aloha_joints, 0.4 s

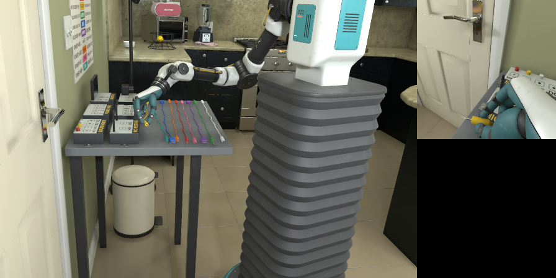R joints -2 36 104 58 -50 17, 476 -296 930, 14 55 -82, 99 -9 11, 1, tips 15 35 124, 16 57 126, 6 44 67, -10 42 60, -22 40 54. Torso joints 444. Base. Camera 844 941 1338, -42 -84 -34, -90 43 6
[-0.034, 0.626, 1.823, 1.011, -0.867, 0.301, 0.01, 0.015, 0.035, 0.124, 0.016, 0.057, 0.126, 0.006, 0.044, 0.067, -0.010, 0.042, 0.060, -0.022, 0.040, 0.054, 0.444, 0.000, 0.000, 0.000]

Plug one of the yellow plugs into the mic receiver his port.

[-0.107, 0.894, 1.643, 1.587, -0.576, -0.138, 0.00, 0.017, 0.042, 0.122, 0.017, 0.050, 0.124, 0.006, 0.044, 0.066, -0.010, 0.042, 0.059, -0.021, 0.040, 0.054, 0.444, 0.000, 0.000, 0.000]
